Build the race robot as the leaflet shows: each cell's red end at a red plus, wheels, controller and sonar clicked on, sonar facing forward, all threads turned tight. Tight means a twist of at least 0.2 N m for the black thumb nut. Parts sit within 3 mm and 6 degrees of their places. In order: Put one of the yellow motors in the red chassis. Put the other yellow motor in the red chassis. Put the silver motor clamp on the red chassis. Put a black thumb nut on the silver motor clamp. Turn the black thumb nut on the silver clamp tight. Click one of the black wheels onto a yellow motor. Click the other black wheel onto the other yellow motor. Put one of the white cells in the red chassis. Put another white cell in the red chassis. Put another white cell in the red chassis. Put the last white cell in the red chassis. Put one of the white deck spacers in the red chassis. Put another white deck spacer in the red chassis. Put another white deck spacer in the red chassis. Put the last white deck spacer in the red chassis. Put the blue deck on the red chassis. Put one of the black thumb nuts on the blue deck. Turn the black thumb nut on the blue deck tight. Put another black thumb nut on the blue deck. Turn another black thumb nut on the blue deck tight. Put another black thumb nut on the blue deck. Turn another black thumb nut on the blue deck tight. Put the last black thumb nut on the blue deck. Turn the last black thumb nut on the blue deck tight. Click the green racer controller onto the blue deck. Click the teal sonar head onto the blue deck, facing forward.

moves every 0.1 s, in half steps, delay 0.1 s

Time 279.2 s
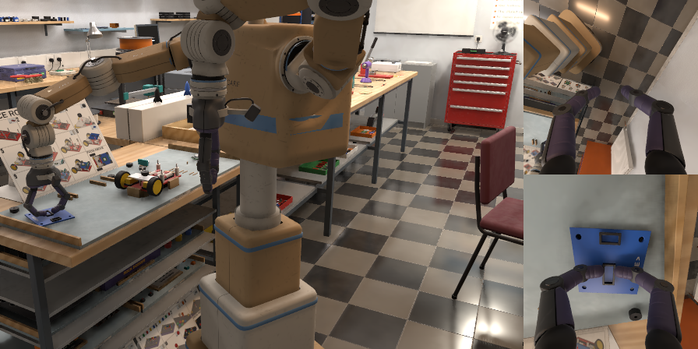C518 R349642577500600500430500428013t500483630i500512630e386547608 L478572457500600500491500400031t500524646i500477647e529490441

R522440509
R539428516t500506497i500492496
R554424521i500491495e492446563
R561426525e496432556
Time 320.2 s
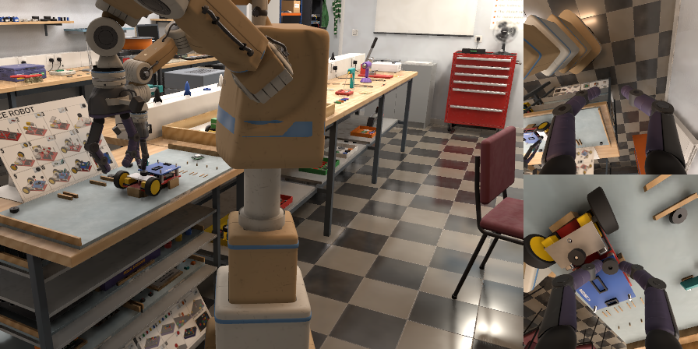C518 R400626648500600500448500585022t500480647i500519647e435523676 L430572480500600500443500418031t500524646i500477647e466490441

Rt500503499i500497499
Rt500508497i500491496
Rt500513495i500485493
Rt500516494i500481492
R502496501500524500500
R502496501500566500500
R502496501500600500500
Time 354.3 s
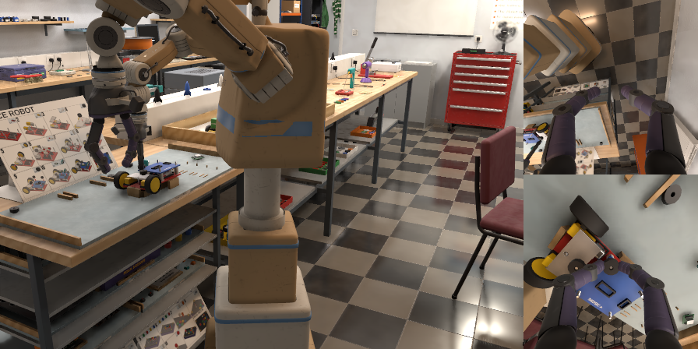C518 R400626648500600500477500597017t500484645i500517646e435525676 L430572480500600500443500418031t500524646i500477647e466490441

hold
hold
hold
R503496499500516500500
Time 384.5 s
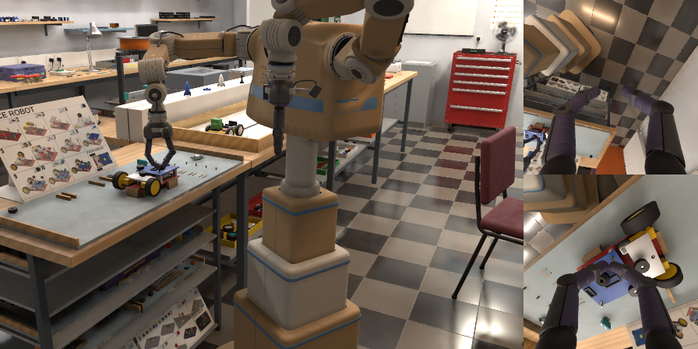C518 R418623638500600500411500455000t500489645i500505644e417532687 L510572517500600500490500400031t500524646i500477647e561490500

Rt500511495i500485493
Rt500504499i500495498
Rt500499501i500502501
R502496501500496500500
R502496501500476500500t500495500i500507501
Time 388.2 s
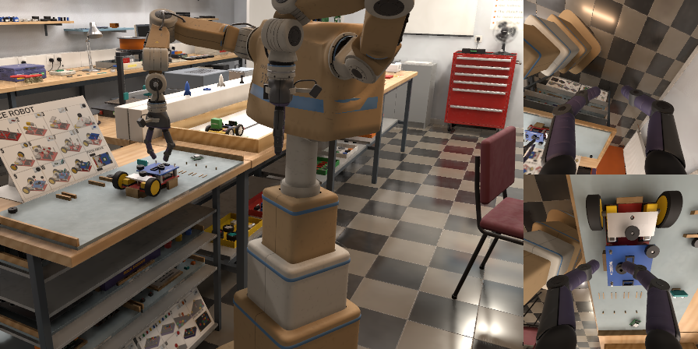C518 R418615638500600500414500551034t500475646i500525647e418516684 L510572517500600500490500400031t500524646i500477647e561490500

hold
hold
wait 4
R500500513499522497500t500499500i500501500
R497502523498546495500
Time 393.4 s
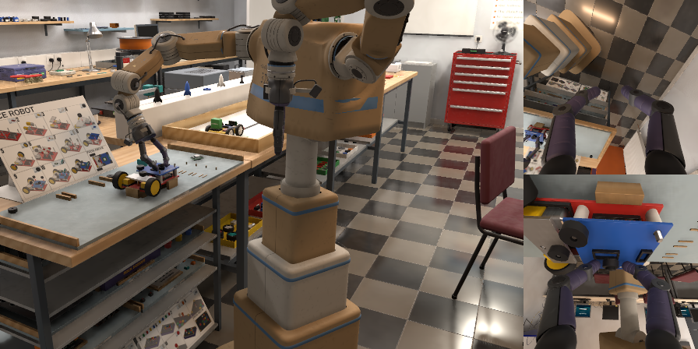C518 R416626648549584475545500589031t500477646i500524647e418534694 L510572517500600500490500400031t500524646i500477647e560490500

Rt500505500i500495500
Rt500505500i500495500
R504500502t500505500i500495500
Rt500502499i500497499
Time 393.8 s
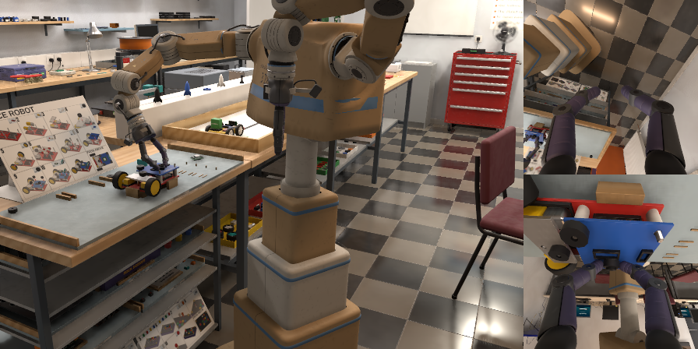C518 R416626648549584475545500589022t500481646i500520647e419534695 L510572517500600500490500400031t500524646i500477647e561490500

Rt500506498i500491497
Rt500510496i500485494
Rt500511496i500484494
Rt500511496i500484494
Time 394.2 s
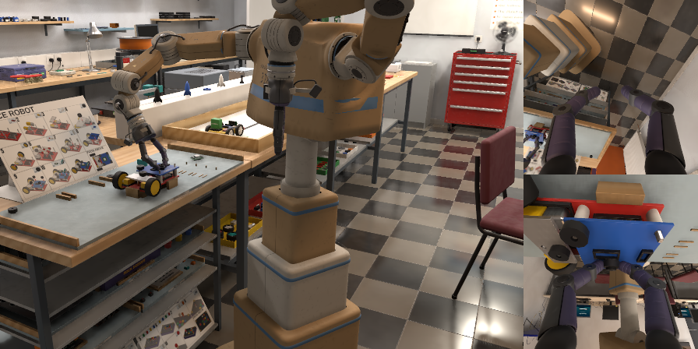C518 R416626648549584475545501589020t500482646i500518646e419534695 L510572517500600500490500400031t500524646i500477647e561490500

R505496503
R505484503
R504470502t500509497i500487496
R502460501t500506498i500492498
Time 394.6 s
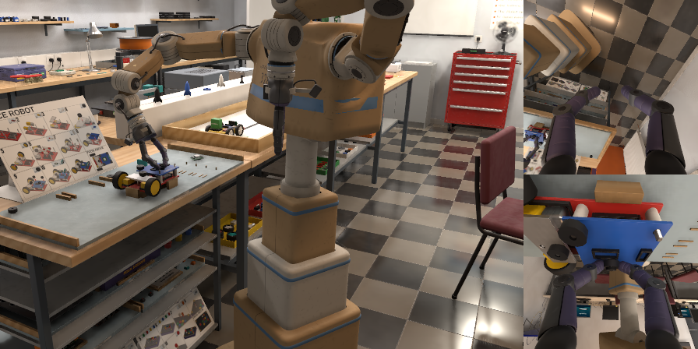C518 R416625648549584475545500589019t500483646i500518646e419534695 L510572517500600500490500400031t500524646i500477647e561490500

R503456499t500505498i500494498
R504460500t500504499i500493498e499474502
R504464500
R502476501
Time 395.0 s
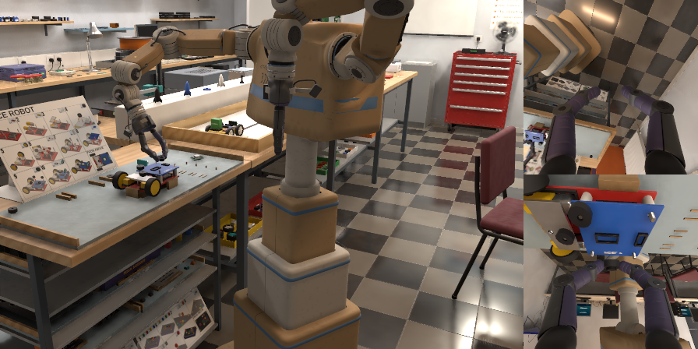C518 R416618649548584475545500589020t500483646i500519647e419529698 L510572517500600500490500400031t500524646i500477647e561490500

hold
hold
hold
hold
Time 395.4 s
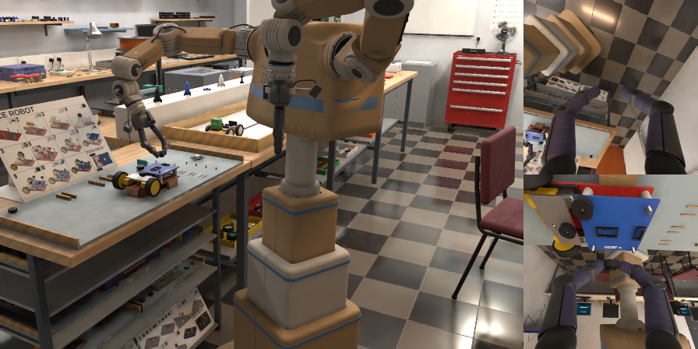C518 R416615649549584475545500589020t500482646i500519647e419527698 L510572517500600500490500400031t500524646i500477647e561490500

hold
R504498500
hold
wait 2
B502501501
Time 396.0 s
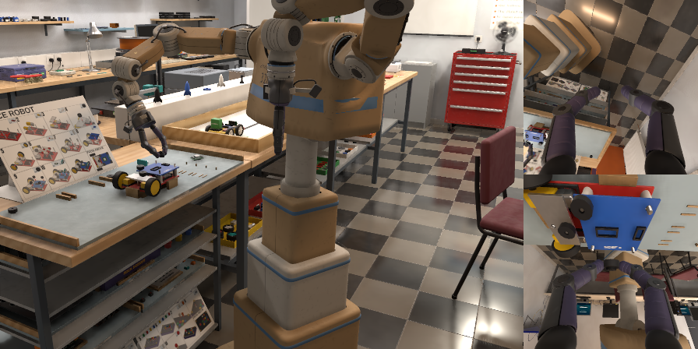C518 R416615649549584475545500589020t500482646i500519647e419527698 L510572517500600500490500400031t500524646i500477647e561490500

B507504501
B515508501
B524513501
B532517501
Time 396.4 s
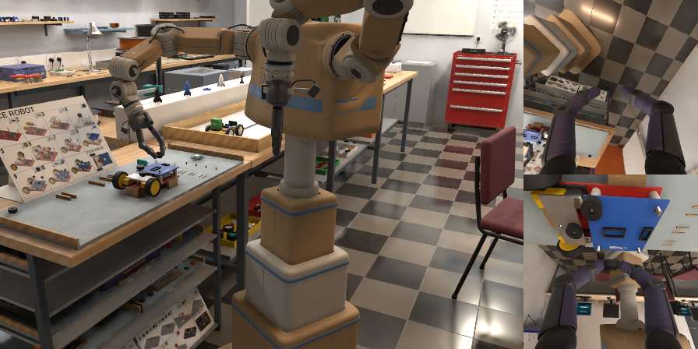C518 R414615645549584475545501589020t500482646i500519647e417527695 L508572514500600500491500400031t500524646i500477647e559490498

B537520501
B540522502
B542523502
B542523502
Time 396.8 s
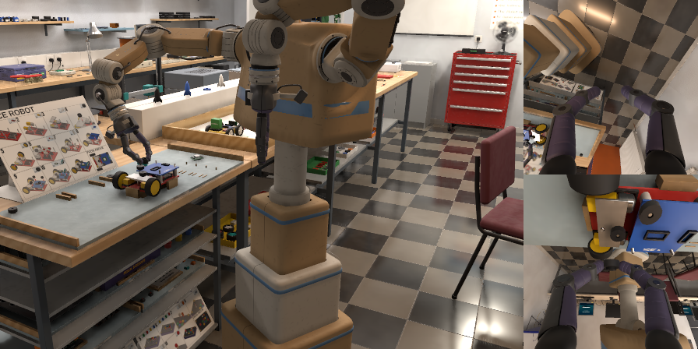C518 R405615628549584476545500590020t500482646i500519647e409527680 L500572498500600500491500400031t500524646i500477647e552490483

R504496500 B539521502
B534518502
B528515502
B521512501
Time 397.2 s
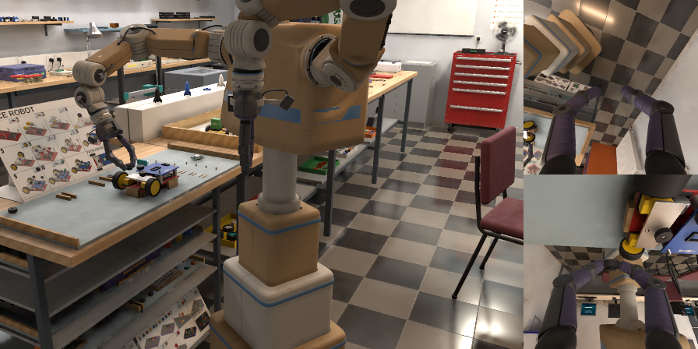C518 R397615612549584476544500590020t500482646i500519647e401527664 L493572482500600500492500400031t500524646i500477647e544490468

B512507500
hold
hold
hold
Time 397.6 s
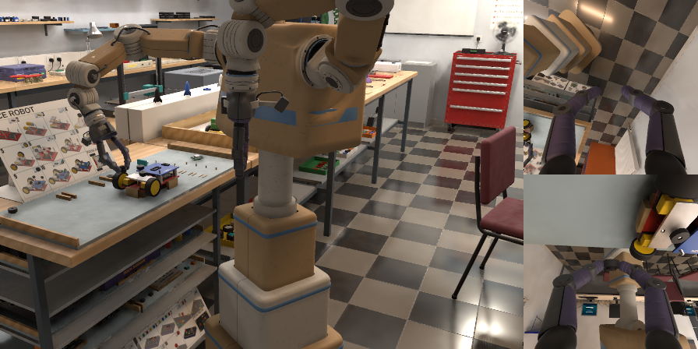C518 R395615607549584476544500590020t500482646i500519647e398527658 L491572478500600500492500400031t500524646i500477647e542490462

hold
hold
hold
hold
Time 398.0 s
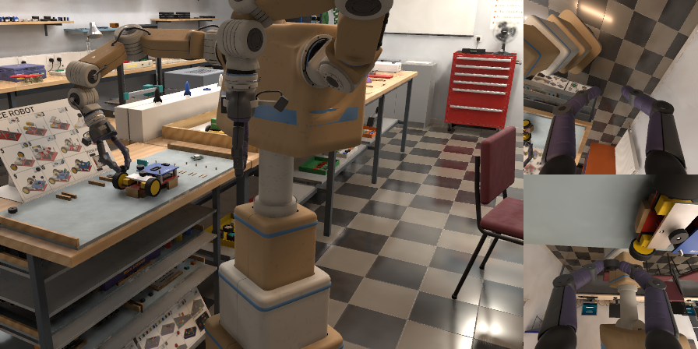C518 R395615608549584476544500590020t500482646i500519647e397527657 L491572478500600500492500400031t500524646i500477647e541490462

hold
R503502495512510511500
R499508488523522521500
R499510484528530528500t500505498i500492497
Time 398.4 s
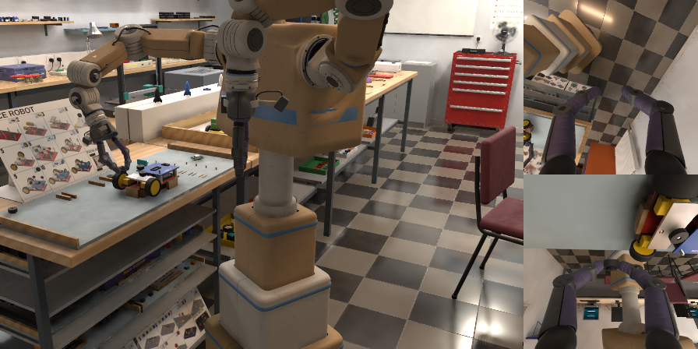C518 R395616607544587478548497588020t500482646i500519647e398527658 L491572478500600500492500400031t500524646i500477647e541490462

R498510486527532530500
R499508484526532529500
R498510486525536526500
R499510488519550515500t500507498i500491497
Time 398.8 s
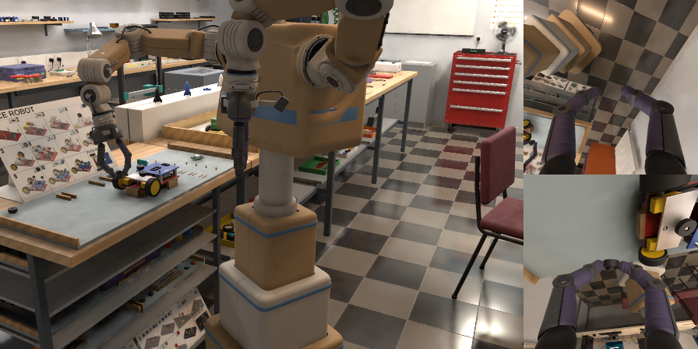C518 R394619604522597488568494573020t500482646i500518646e398526658 L491572478500600500492500400031t500524646i500477647e541490462

R498508490514564503500t500508497i500489496
R497506492512574495500t500509497i500487496
R497506494511576492500t500510496i500486495
R499508493509576491500t500511496i500484494
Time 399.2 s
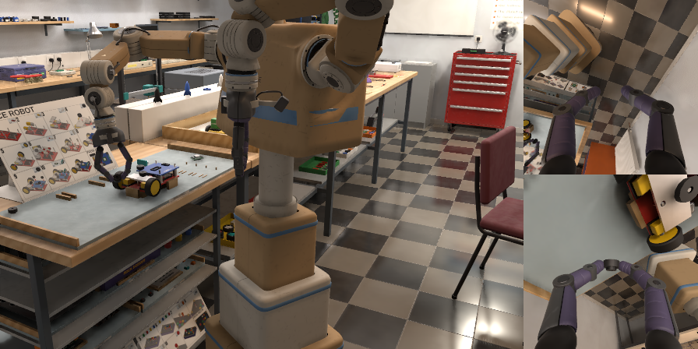C518 R392621602516598491593488535019t500483646i500518646e397528655 L491572478500600500492500400031t500524646i500477647e541490462

R499508493511576492500e500510491
R497508492511578492500t500510496e500510491
R496506491511576492500e497510487
R497506492511574492500
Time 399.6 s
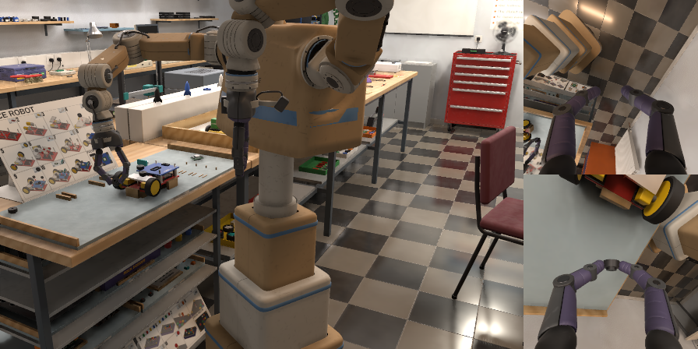C518 R392623600516598490597482482019t500483646i500518646e397531654 L491572478500600500492500400031t500524646i500477647e542490462

R499506493511576492500
R499508493509576491500
R497508494509576491500
R497506494511574492500
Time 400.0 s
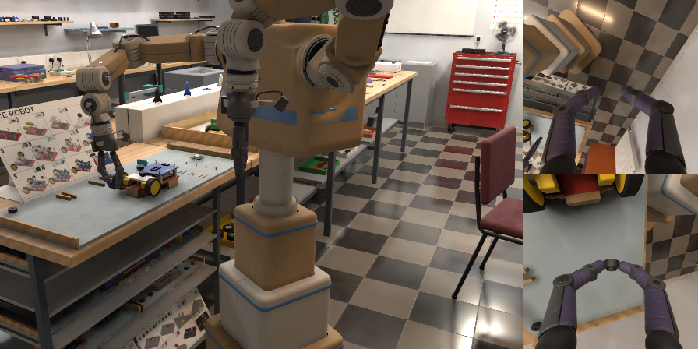C518 R391625598516598488572480434019t500483645i500518646e397534653 L491572478500600500492500400031t500524646i500477647e541490462

R497506492512574490500
R499508493510576489500
R497506492510576489500
R498506495512574490500e499510488
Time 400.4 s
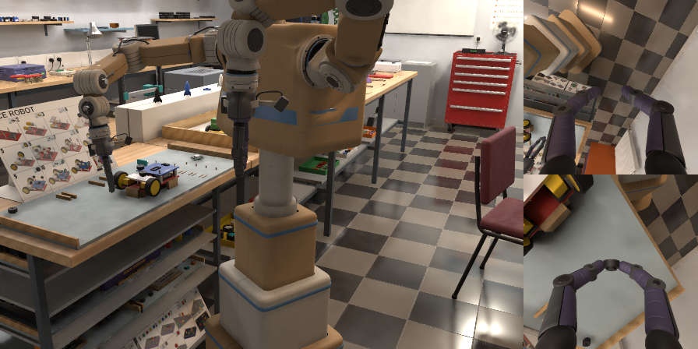C518 R390627597517598487527483405019t500483645i500518646e397537652 L491572478500600500492500400031t500524646i500477647e541490462

R499506493512574490500
R497508492510574489500
R497508492508570488500
R497506494499552479500
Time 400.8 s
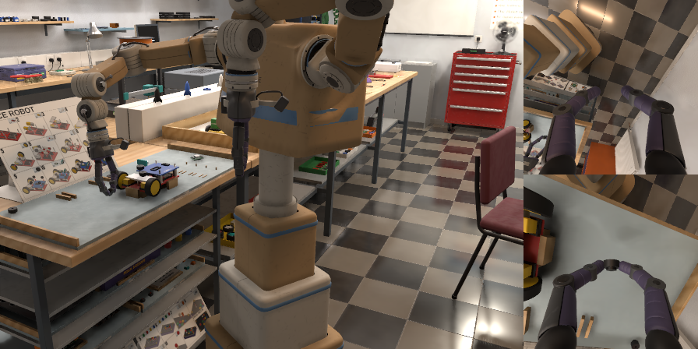C518 R389629595517597486475490404019t500483645i500518646e397540650 L491572478500600500492500400031t500524646i500477647e541490462

R496506495488534471500
R495508497481526468500
R495508497480522465500t500509497i500485495
R496508495481520463500t500508497i500487495
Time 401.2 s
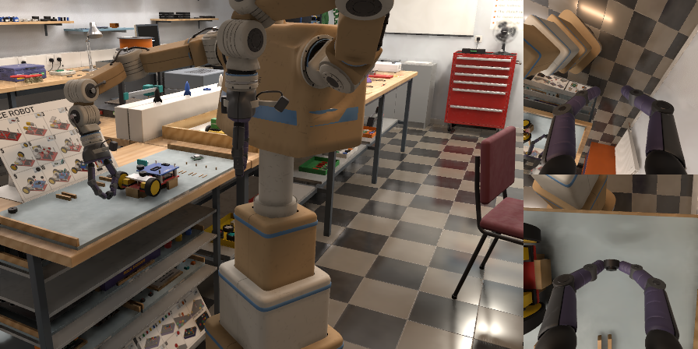C518 R388631594532591473449492414019t500483645i500518646e398544651 L491572478500600500492500400031t500524646i500477647e541490462

R498510495483520464500t500504499i500492498
R498510495485520463500i500493498e504526419
R498508495488518467500e507526404
R496500495491512482500e510522429
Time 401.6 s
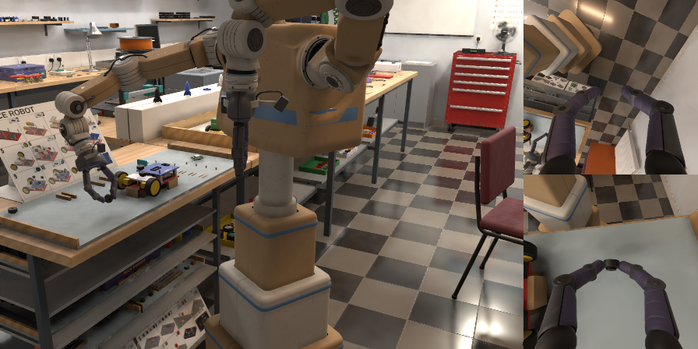C518 R387633592550576458437498423020t500482646i500519646e398549641 L491572478500600500492500400031t500524646i500477647e542490462

R499496497497504494500i500492497
R504496502
hold
Ri500493498
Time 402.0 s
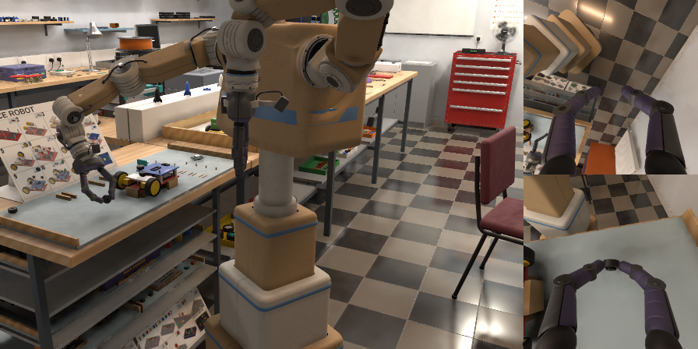C518 R386633592552572454434500425020t500482646i500518646e400551631 L491572478500600500492500400031t500524646i500477647e542490462

hold
hold
hold
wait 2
R506514501500502500500
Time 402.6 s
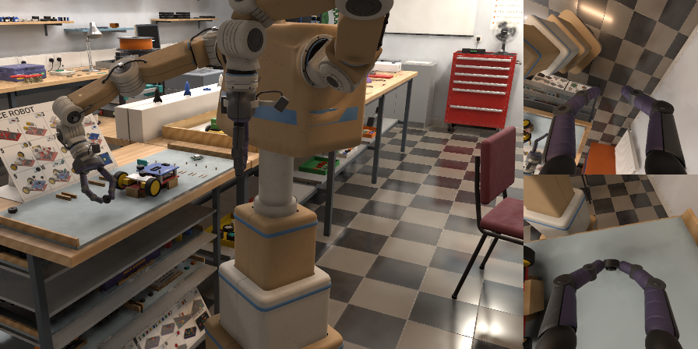C518 R386633591552572454434500425020t500482646i500519646e399551631 L491572478500600500492500400031t500524646i500477647e541490462

R507530504
R507530504
R504518502499500502500
R504512500
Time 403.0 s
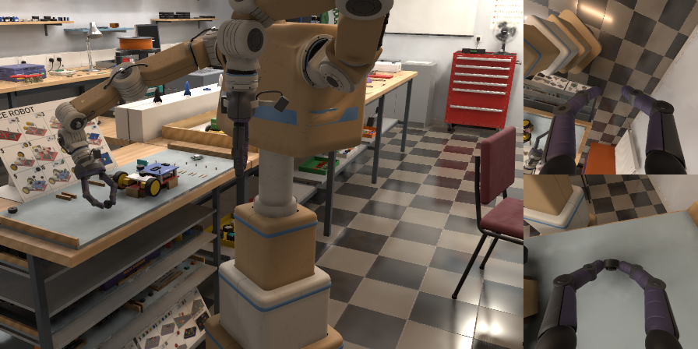C518 R387638592552572454434501425020t500482646i500519646e401555630 L491572478500600500492500400031t500524646i500477647e541490462

R504508502
R504504502
hold
hold
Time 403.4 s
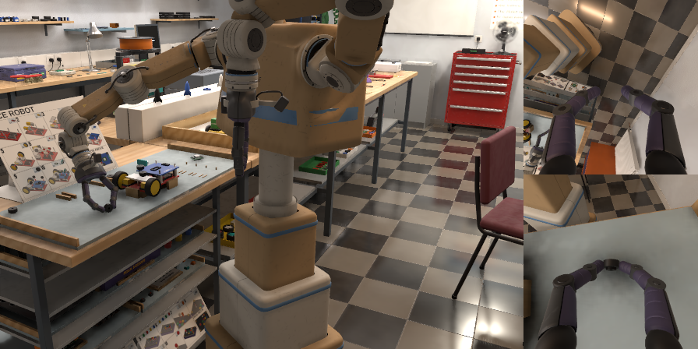C518 R387641592552572454434500425020t500482646i500519646e402557629 L491572478500600500492500400031t500524646i500477647e541490462

Rt500504499i500495498
Rt500501500i500498500
Rt500499500i500501500
Rt500497500i500503500
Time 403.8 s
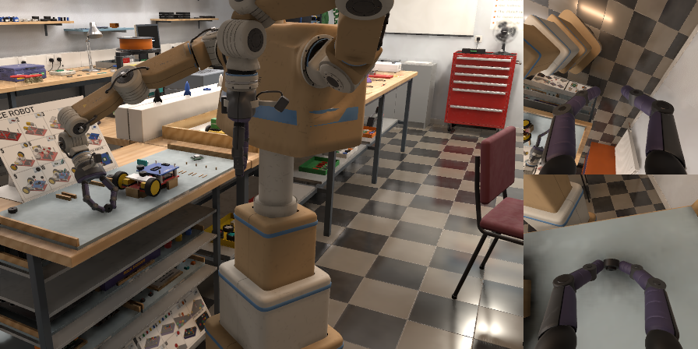C518 R387641592552572454434500425021t500482646i500519647e402557629 L491572478500600500492500400031t500524646i500477647e541490462

Rt500495500i500505500
Rt500492500i500508500
Ri500505500
hold
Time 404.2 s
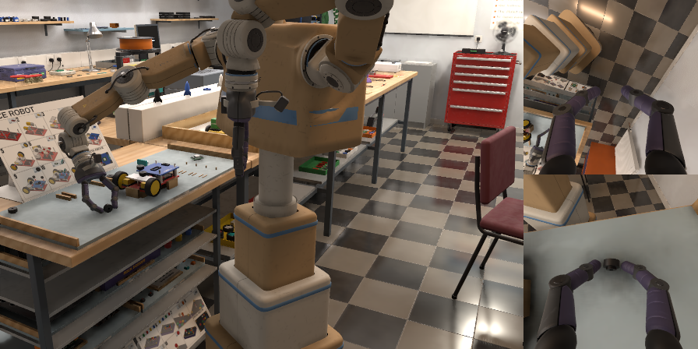C518 R387641592552572454434500425033t500475646i500525647e402557629 L491572478500600500492500400031t500524646i500477647e541490462

R503496499501502503500t500499500
R505498498508502511500
R511496497518502518500e489484539
R514494498524498524500e488484571
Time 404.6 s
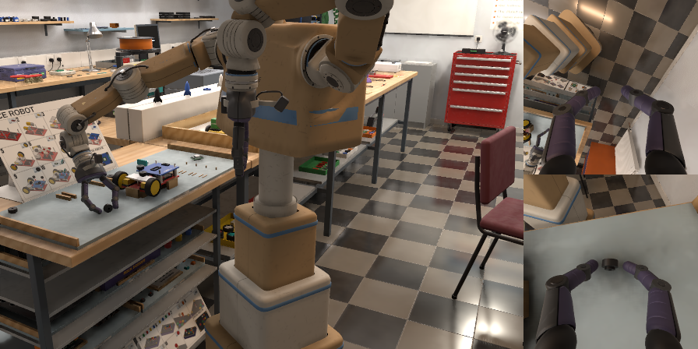C518 R387641591548576456433499426037t500473646i500526647e401556630 L491572478500600500492500400031t500524646i500477647e541490462

R510492498526496527500e494488573
R507492499526498529500e498494551
R505492498525500531500
R506492497526500529500
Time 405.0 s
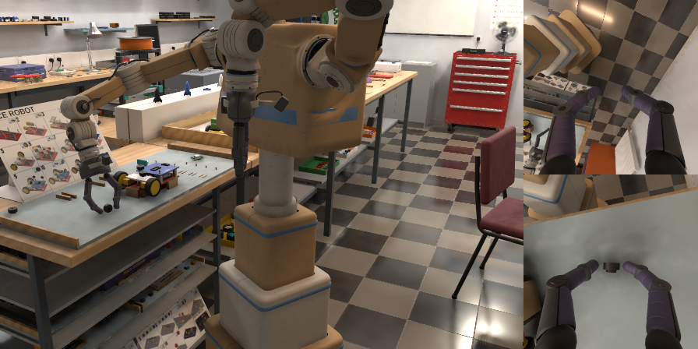C518 R388641591532590471434500425036t500473646i500526646e400554644 L491572478500600500492500400031t500524646i500477647e541490462

R506494497526500529500
R506494497526500529500
R507496495526500529500
R507496495526500529500e494488454
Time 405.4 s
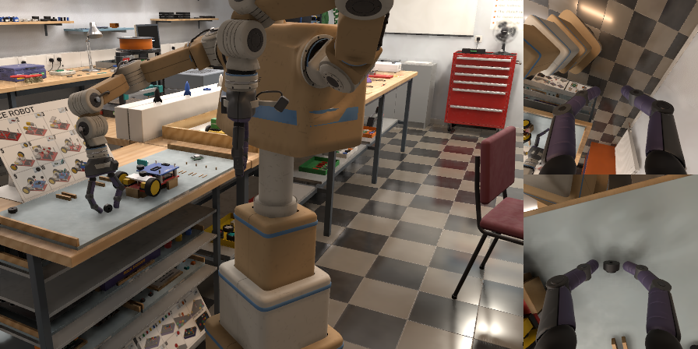C518 R388640591513599488434500425036t500473646i500526646e400553645 L491572478500600500492500400031t500524646i500477647e541490462

R506496497526500529500e493480444
R506496497526500529500e496478435
R508498497526500529500
R508498497527500530500e508488419
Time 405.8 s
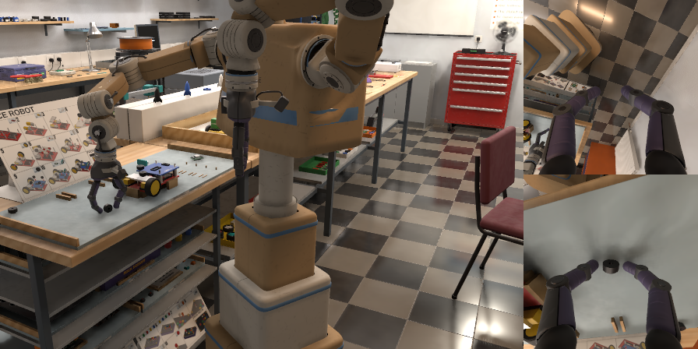C518 R388640590492600506434499425036t500473646i500526646e398549635 L491572478500600500492500400031t500524646i500477647e541490462

R507500499526500529500e514488413
R504498497526500529500e521490407
R505498498525500526500e529498409
R505498498517500520500
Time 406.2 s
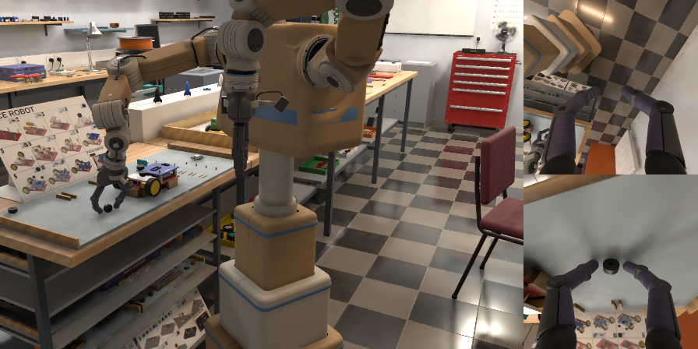C518 R388640590473593523434499425036t500473646i500526646e401547619 L491572478500600500492500400031t500524646i500477647e541490462

hold
hold
R500498504
hold
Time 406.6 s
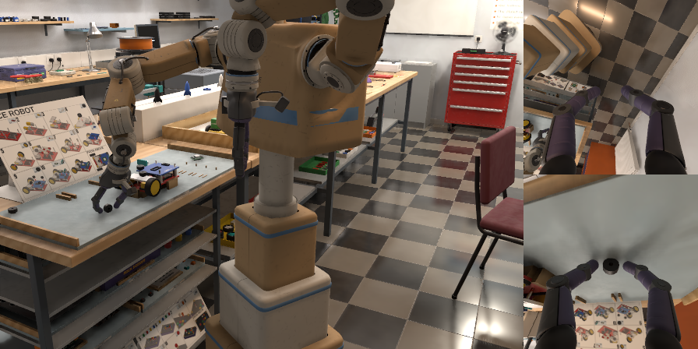C518 R389640590467590528434499425036t500473646i500526646e404548612 L491572478500600500492500400031t500524646i500477647e541490462

hold
hold
R499498502
hold
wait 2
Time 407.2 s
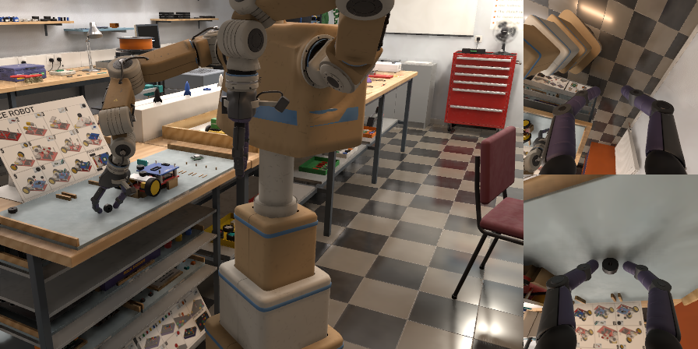C518 R388640590467590528434499425036t500473646i500526646e404548612 L491572478500600500492500400031t500524646i500477647e541490462

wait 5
Rt500506500i500495500e501494494
R503498504
Rt500506500
Rt500506500i500495500
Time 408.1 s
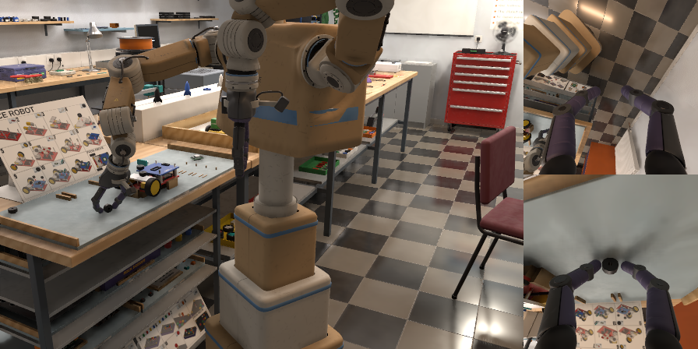C518 R388640590467590528434499425028t500478646i500523646e404547611 L491572478500600500492500400031t500524646i500477647e541490462

Rt500506500i500495500
Rt500506500i500495500
Rt500502499i500498499
Rt500506497i500491497
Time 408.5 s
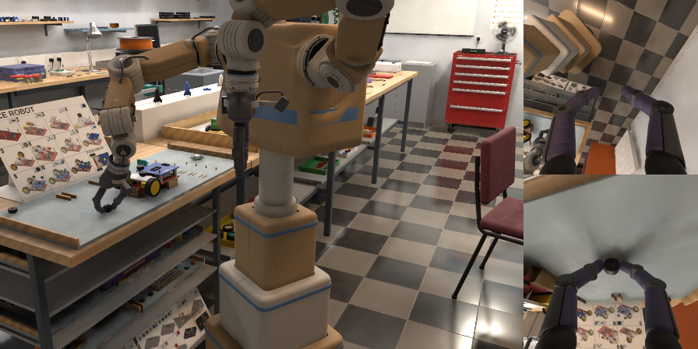C518 R389640590467590528434499425021t500483647i500520647e404547611 L491572478500600500492500400031t500524646i500477647e541490462

Rt500510495i500485494
Rt500511496i500483494
hold
hold
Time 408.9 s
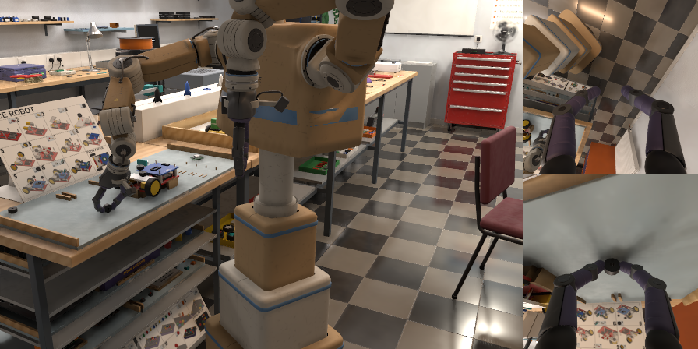C518 R388641590467590528434499425019t500484646i500519646e404547611 L491572478500600500492500400031t500524646i500477647e541490462

R500488504497500496500t500511496e494484503
R500480504493504492500e486470513
R497480505486508484500
R497488505479510476500
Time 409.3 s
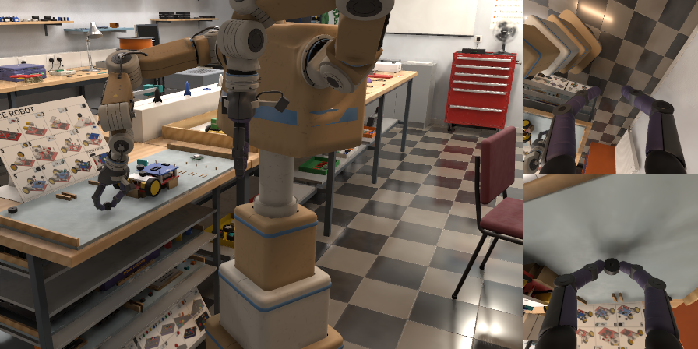C518 R388638590471592526432499426019t500484646i500519646e402544613 L491572478500600500492500400031t500524646i500477647e541490462

R495494506474512473500
R496496507471512474500
R496496507471512474500
R496498507471512474500
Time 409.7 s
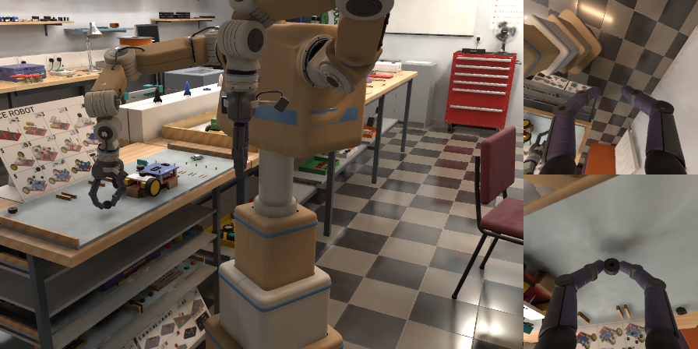C518 R388638590489599510427499432018t500484646i500519646e398541627 L491572478500600500492500400031t500524646i500477647e542490462

R496498507469514473500
R498500508470514475500
R497500505469514477500
R499500506469512477500
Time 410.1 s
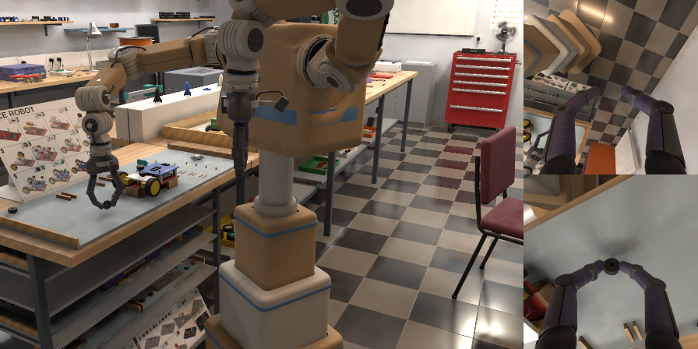C518 R388638591507599490420500439018t500484646i500519646e397542641 L491572478500600500492500400031t500524646i500477647e542490462

R499500506466512478500
R498500508465514480500
R500502509465514480500
R501502507465512480500
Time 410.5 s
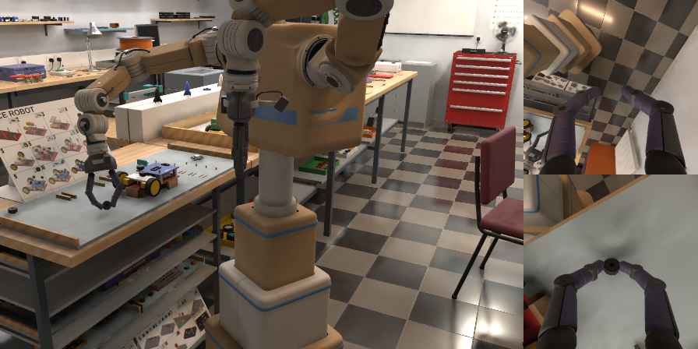C518 R387638591520592467415499447018t500484646i500519646e399545654 L491572478500600500492500400031t500524646i500477647e542490462

R502502505467512481500
R502502505466512483500
R502502505466514483500
R502502505465512484500
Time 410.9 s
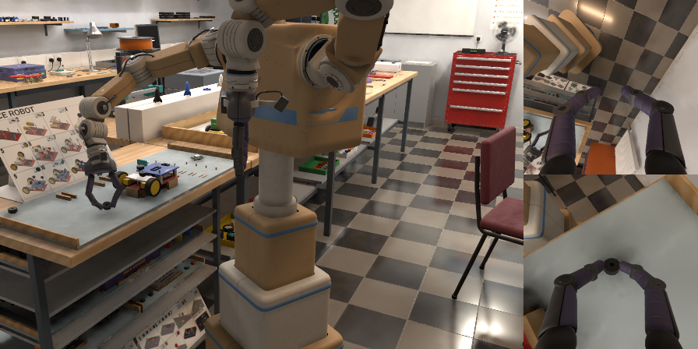C518 R387639591528579445411499455018t500484646i500519646e402550662 L491572478500600500492500400031t500524646i500477647e541490462

R502502505465514484500
R503502504464514486500
R504504505464512486500
R504504505466512487500
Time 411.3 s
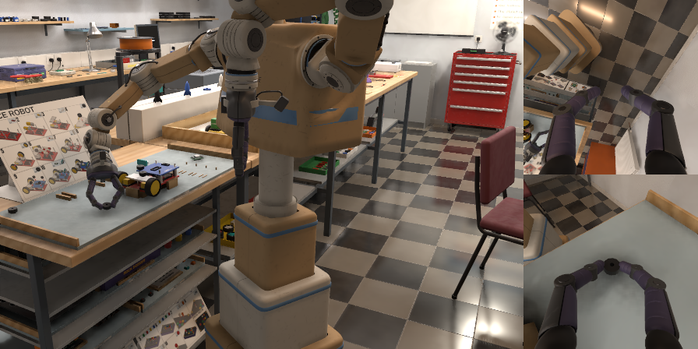C518 R387639592529560425407500463018t500484646i500519646e406556666 L491572478500600500492500400031t500524646i500477647e541490462

R504504502475508492500
R504506502487506495500
R503508499
R503508499498502499500
